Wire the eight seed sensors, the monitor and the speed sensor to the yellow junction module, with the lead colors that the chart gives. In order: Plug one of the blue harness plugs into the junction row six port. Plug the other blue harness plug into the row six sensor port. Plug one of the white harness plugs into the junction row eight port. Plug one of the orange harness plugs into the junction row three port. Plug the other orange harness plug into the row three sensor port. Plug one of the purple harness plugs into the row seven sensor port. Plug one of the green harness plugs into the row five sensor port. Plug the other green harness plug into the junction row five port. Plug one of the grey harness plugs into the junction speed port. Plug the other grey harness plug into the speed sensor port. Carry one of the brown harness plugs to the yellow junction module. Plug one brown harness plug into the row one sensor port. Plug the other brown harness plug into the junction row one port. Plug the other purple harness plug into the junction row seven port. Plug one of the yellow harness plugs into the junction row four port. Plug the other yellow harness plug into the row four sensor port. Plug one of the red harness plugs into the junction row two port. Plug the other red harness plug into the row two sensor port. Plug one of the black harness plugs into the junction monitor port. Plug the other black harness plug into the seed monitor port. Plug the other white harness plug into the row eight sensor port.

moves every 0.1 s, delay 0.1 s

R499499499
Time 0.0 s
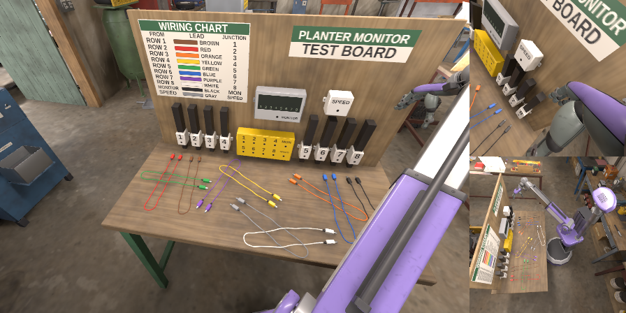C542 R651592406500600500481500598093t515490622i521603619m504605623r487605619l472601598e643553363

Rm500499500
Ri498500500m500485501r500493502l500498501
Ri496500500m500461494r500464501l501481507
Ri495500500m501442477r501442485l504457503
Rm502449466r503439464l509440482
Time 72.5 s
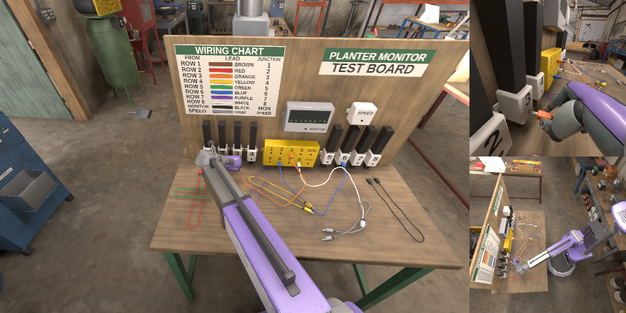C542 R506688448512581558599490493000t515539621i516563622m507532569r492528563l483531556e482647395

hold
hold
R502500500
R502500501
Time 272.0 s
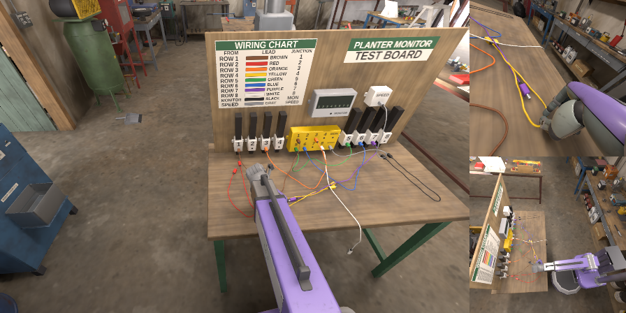C542 R554703395512596524576507435000t516541620i517557621m506537586r492532578l482532570e528648374

R496501496t496485504i499506501
R496501495499500501500t496485504i499504501
R496501496t495485504i499502501
R495501496499500501500i500500501
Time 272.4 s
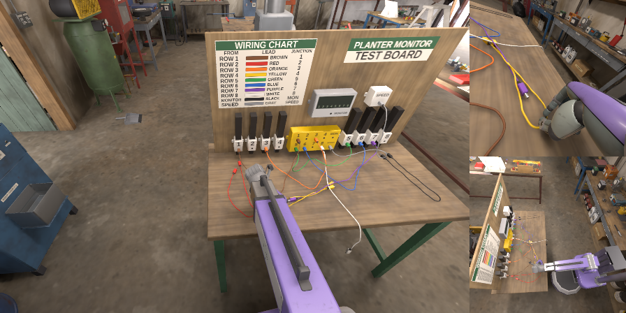C542 R553703394511597524576507435000t517538622i517557620m506537587r492532578l482532570e527648373

R495502496t494487502i500499500
R495502495499499501500i500498499
R495502495t493491501
R495502496498500501500
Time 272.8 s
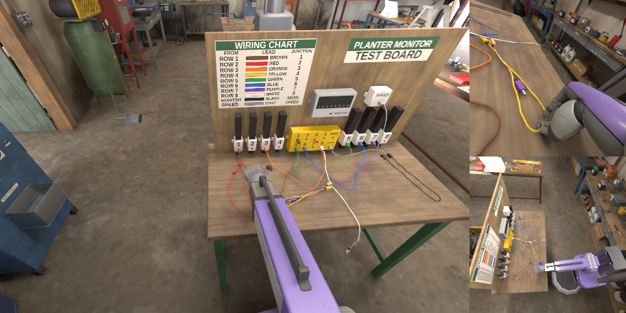C542 R551703392510597523576507435000t516530624i517554620m506537587r492532578l482532570e526647371

R495502496t493497500i499504501
R495502496t493499500i499505502
R496502495499499501500t493501500
R496502495t494502499
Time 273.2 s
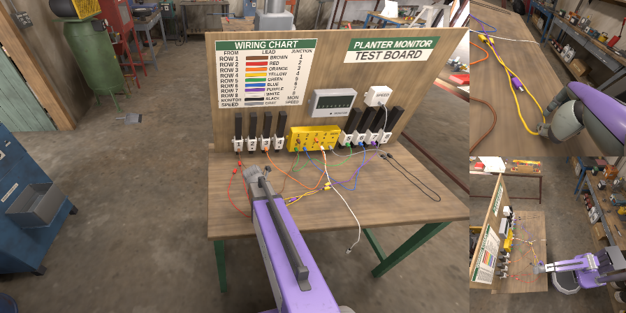C542 R550703390509597521576507435003t515529624i516558621m506537586r492532578l482532570e525647371

R496503495498500501500t494503499
R496503495t495504499
R496502495t495504499
R495502495499499501500t495505499
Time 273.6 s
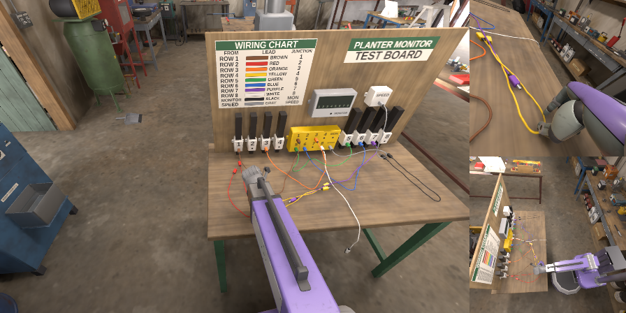C542 R548703389508598520576507435001t515532623i516559622m506537586r492532578l482532570e524647369

R495502495
R496502495498500501500t495503499
R496502495t496503499
R496502495
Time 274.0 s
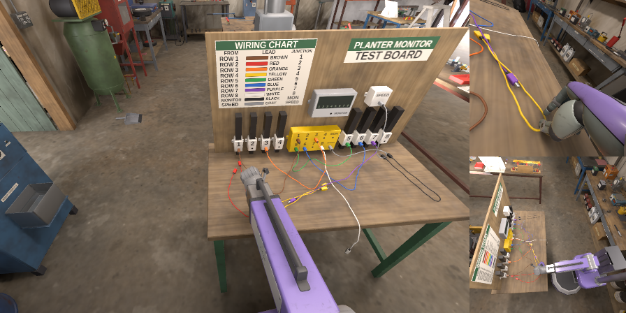C542 R546703387507598519576507435000t514536622i516559622m506537586r492532578l482532570e523646369

R496502495499499500500
R496502495499499501500t497500499
R496502495t498500500
R496501495499500501500t498499500
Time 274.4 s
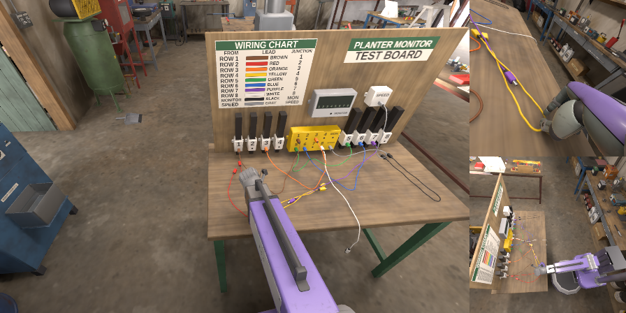C542 R545703385506598518576507435000t513538621i516559622m506537587r492532578l482532570e522646367

R496501495498500501500t499499500
R496501495
R495501495t500499500
R495501495499500501500t500499501
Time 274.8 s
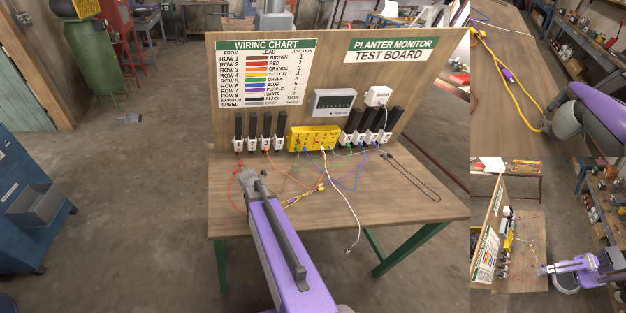C542 R543703383505598517576507435000t513538621i516558622m506537586r492532578l482532570e521646366

R496501495
R496501495499500501500t500498501
R496501495
R496501495499500501500
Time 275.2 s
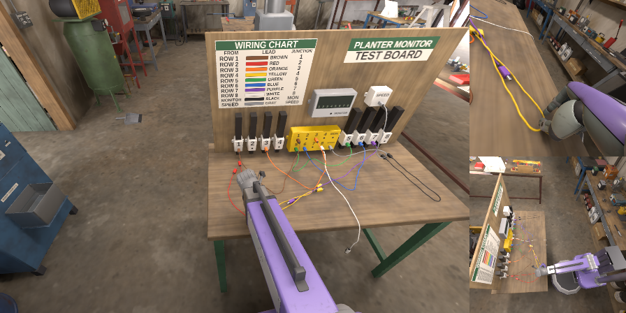C542 R541703382505599516576507435000t515538622i516559622m506537586r492532578l482532570e520646365

R496501495
R496501496499500501500
R495501496
R495501496499499501500t497497500
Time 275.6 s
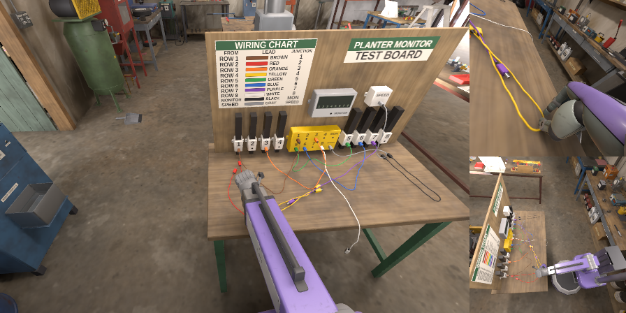C542 R539703380504599515576507435000t516538622i516559622m506537586r492532578l482532570e519646364

R495501495
R495501496499500501500t496497501
R495501496
R496501496
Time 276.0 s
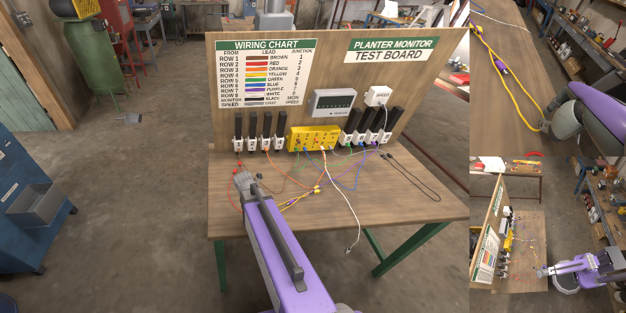C542 R537703378503599514576507435000t516537621i516559622m506537586r492532578l482532570e518646363

R495501496499500500500
R495501496t496497501
R495501496499500501500
R495501496t496496501
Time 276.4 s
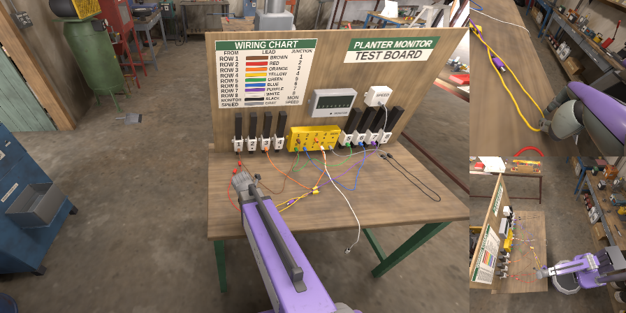C542 R535703377503599513576507435000t515537622i516559622m506537586r492532578l482532570e516646362

R495501497
R495501497t497496501
R494501496
R494501496
